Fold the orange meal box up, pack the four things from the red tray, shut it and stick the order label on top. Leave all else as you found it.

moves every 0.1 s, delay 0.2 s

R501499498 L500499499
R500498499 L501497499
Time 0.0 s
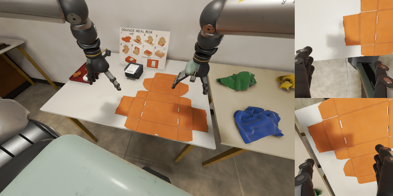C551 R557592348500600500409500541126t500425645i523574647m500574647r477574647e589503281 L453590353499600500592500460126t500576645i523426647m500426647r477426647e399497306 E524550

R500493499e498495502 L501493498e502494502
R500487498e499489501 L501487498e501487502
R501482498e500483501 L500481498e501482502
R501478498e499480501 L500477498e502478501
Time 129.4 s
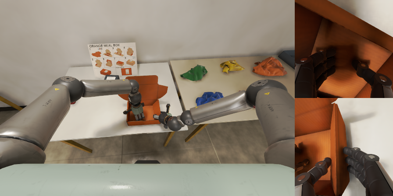C555 R530679344480578560598521505028t500465645i523507647m500510647r477513647e606573310 L487686348500600500458500591034t500526644i523475646m500475646r477475646e430577320 E500554

Rt500522494i500491496m500489495r500489496
Rt500519494i500489496m500487495r500487496
Rm500487495r500487496
hold
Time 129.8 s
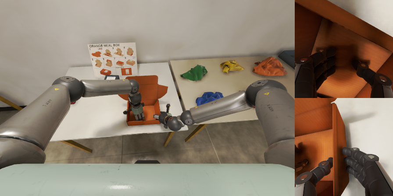C555 R530680344481578560598520505016t500473644i523504645m500507646r477510646e606573310 L487686348500600500458500591034t500526644i523475646m500475646r477475646e430577320 E500554

hold
hold
hold
hold
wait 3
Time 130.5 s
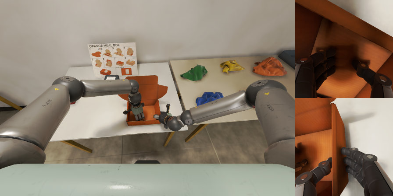C555 R530680344481578560598520505015t500472644i523502645m500505646r477508646e606573310 L487686348500600500458500591034t500526644i523475646m500475646r477475646e430577320 E500554

hold
R497501500
R497504500
R497505500
R497506500
R497505500
hold
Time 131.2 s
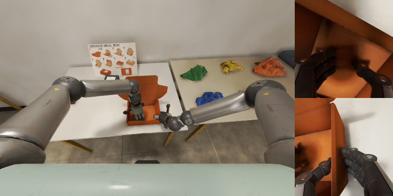C554 R530680345481577560598520505014t500473644i523502645m500504645r477507645e606573310 L487687348500600500458500591034t500526644i523475646m500475646r477475646e430577320 E500554

Rt500518494i500494497m500490496
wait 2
L497497499
L496490498
L496475501501500499500t500497499i500502500m500502500r500502500
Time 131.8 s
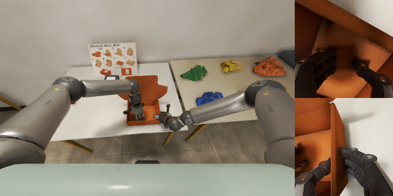C555 R530680344480578560598521505013t500473644i523501644m500504645r477506645e606573310 L486686347499600499458501591032t500525644i523476646m500476646r477476646e430577320 E500554

Ri500496499m500493497r500493497 L498461500501501498500t500497499i500502500m500502500r500502500
L504462500501504496500t500499501m500502501
L504480500t500498502i500504501m500504501r500504501
hold
